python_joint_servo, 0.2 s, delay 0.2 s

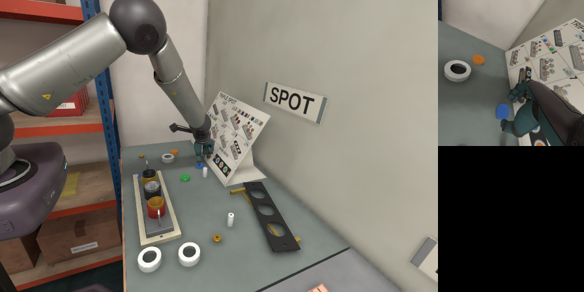R joints 4 58 28 89 28 14 -80, 587 244 41, 1 2 -100, 50 87 3, 45, tips 15 17 124, 24 77 125, 7 77 125, -10 40 66, -21 39 60. Torso joints 701. Base. Camera 320 -479 472, 40 81 -43, 91 -40 7
arm.servo_j([0.067, 1.010, 0.489, 1.545, 0.497, 0.237, -1.390])
arm.gripper.move(0.045)
arm.move_thumb(0.015, 0.017, 0.124)
arm.move_index(0.024, 0.077, 0.125)
arm.move_middle(0.007, 0.077, 0.125)
arm.move_ring(-0.010, 0.040, 0.066)
arm.move_little(-0.021, 0.039, 0.060)
torso.move(0.701)
base.move(0.000, 0.000, 0.000)

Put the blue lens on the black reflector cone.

arm.servo_j([0.082, 1.076, 0.512, 1.530, 0.482, 0.198, -1.420])
arm.gripper.move(0.031)
arm.move_thumb(0.015, 0.024, 0.124)
arm.move_index(0.024, 0.068, 0.125)
arm.move_middle(0.007, 0.070, 0.125)
arm.move_little(-0.021, 0.039, 0.059)
